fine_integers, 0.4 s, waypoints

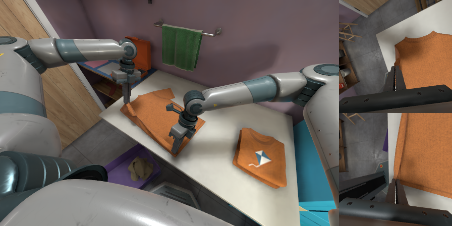R 334 65 51, -31 14 -94, 86 -38 -34, 4. L 488 392 128, -32 14 -94, 86 -38 -34, 3. Base. Head 18 50. Camera 129 26 569, 61 20 -77, 31 -95 0
33392,6478,5096,-23762,-15481,2731,394,48779,39247,12818,-23803,-15410,2775,347,0,0,0,3125,8738

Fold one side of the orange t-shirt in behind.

35119,5748,4793,-22840,-14906,3511,314,54832,36511,11229,-22899,-14907,3467,258,9,1,-2,3132,8737
